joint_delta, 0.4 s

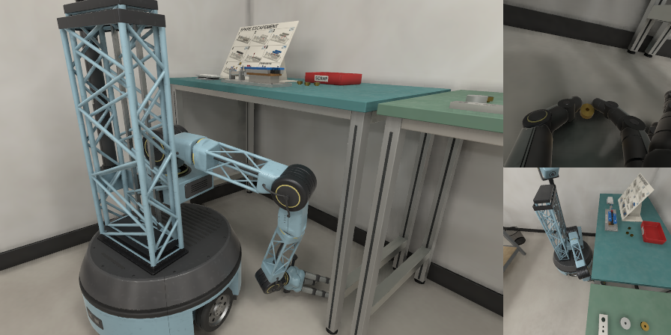R joints 81 93 8 106 -56 -67 60, 432 -445 21, 88 -25 -42, -21 -97 12, 16, tips 0 -21 176, 30 127 155, 0 19 178, -30 125 157. Torso joints 10. Base. Camera -604 -868 951, 76 55 -35, 59 -81 1

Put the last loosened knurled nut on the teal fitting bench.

R500500500500500500500499t500500500i500500500m500500500r500503497 B487500503
